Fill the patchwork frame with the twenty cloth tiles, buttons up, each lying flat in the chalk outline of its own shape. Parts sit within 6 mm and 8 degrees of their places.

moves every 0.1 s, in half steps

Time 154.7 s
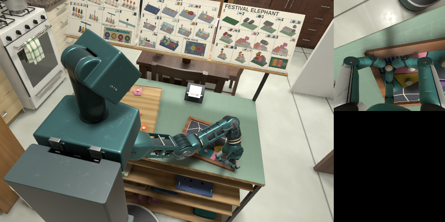C545 R594737393501600500453500588020t500481635i514508635m484509635e527688380

Rt500499500m498501500
R500498500t500501501i502501501
R500486500
R498472501t500498501i504503501m497502501
R487460511500508500500t500496501m498501501
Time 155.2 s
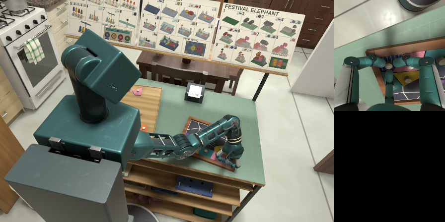C545 R594735393501600500453500588023t500481636i517510636m482510636e527688380

R475458527500518498500
R478456556508526485500
R488458585515530473500
R498466609522532468500
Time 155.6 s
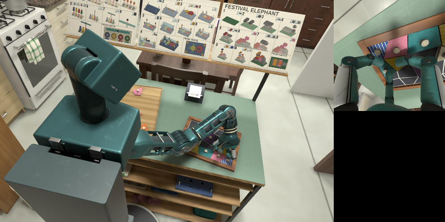C545 R591726404511599505468499595029t500478636i520511636m481511636e525687385

R505474625528532468500
R499482631537534474500
R487490633543540484500
R475494630547546495500
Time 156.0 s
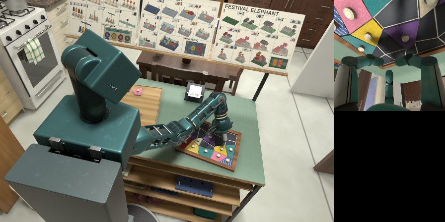C545 R591722427531593520487483598029t500477636i520511636m481511636e521683395

R463496627549550503500
R451498620548556514500
R440498613548562522500
R428498604544564529500
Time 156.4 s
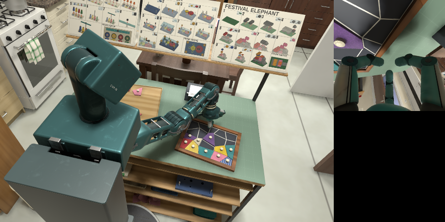C545 R581721456538584538530450581029t500477636i520511636m481511636e519676403

R416500593541566535500
R406498584536566539500
R398500574533564543500
R388500562528562546500
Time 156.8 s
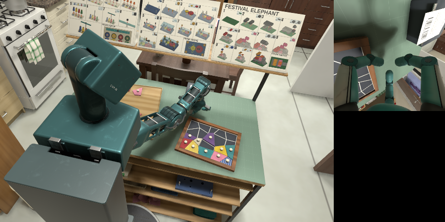C545 R562721474536584542574448543029t500477636i520511636m481511636e513676408

R379502551523560549500
R372500535515552549500
R367502521509546549500
R367502505503540546500
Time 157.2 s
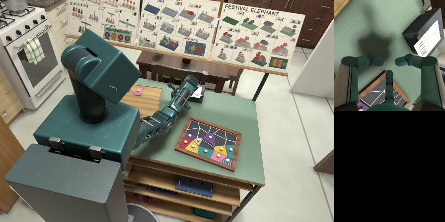C545 R540721482525588540595470508029t500477636i520511636m481511636e505685408

R366504494497536545500
R366504482491530539500
R368504474486528534500
R370504467479528528500
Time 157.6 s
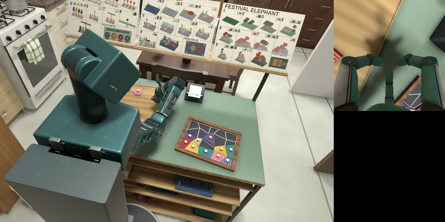C545 R508722479506595531598500482029t500477636i520511636m481511636e494695406

R372508459472528522500
R375520453466530514500
R381530455462532505500
R396532481470536503500
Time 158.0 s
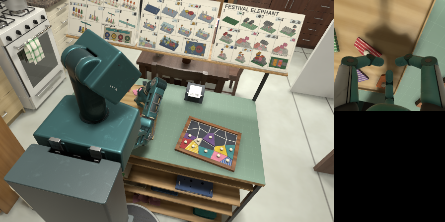C545 R485725471500599512593505463029t500477636i520511636m481511636e482702404

R414528508483540502500
R442526517494532501500
R468522515498518500500
R486514507500508500500
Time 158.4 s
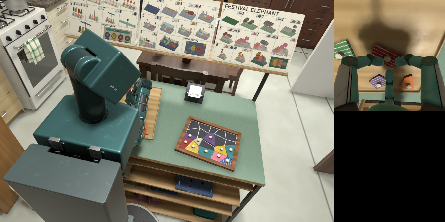C545 R469731471501600500581499441029t500477636i520511636m481511636e473704404

hold
R500500500
hold
hold
R501516502
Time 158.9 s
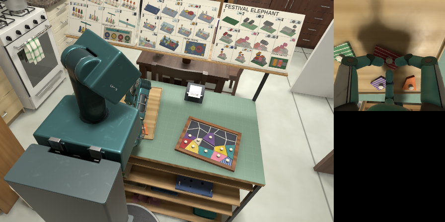C545 R468732472500600500580500440029t500477636i520511636m481511636e473704403

R501530504
R501532502500500502500
R500522502t500504500i498499500m502499500
Rt500506500i496498500m504498500
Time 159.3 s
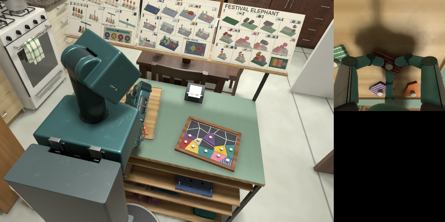C545 R469737472499600500580500440028t500478637i520511636m481511636e473705402

R500502500t500506500
Rt500504500i496498500m504498500
Rt500503500i496498500m504498500
Rt500503500i496498500m504498500
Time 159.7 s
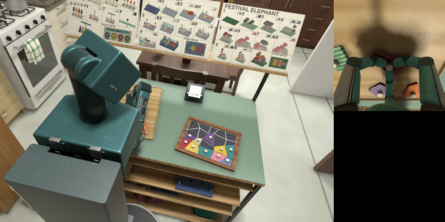C545 R468737472499600500580500440017t500484637i515509636m485509636e473705402

Rt500504500i496498500m502499500
Rt500499500i496498500m499500500
Rt500502498i497498498m504498497
Rt500507494i491495492m511494492
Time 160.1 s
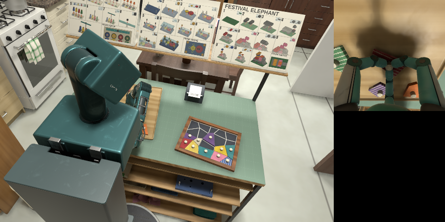C545 R469737472500600500580500440014t500485636i512507636m486508636e473705402

R500498500t500511492i488493489m515491488
R500480500m514492490
R504460499500496498500t500509495i489493492
R527452492502478499500
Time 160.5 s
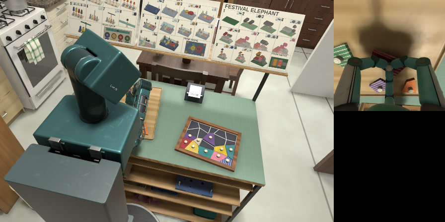C545 R469732472500600500582500442011t500487635i512507635m487508635e473704403

R554454488506456499500
R583456516519444498500t500509494i488493490m514492490
R601462549534442496500t500511493i486492489m516491488
R611472568538446489500t500512491i484491486m517490486
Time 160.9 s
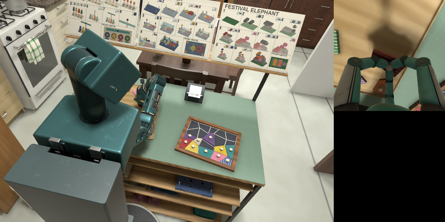C545 R487724478500598517597504478011t500487635i512507635m487507636e483698407

R617484569536450478500t500513491i483490486m518489485
R621488562529450466500
R626492551523448456500
R623494534516444450500
